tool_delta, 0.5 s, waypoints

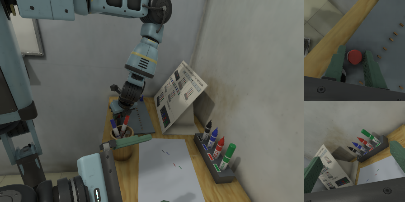R 29 259 196, 85 10 52, 34 65 -68, 110. L -116 465 649, -31 86 40, 79 0 62, 29. Base. Camera 503, 5 49 87, 99 -11 0

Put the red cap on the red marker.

R500500500 L498500504500499500471 B500500500
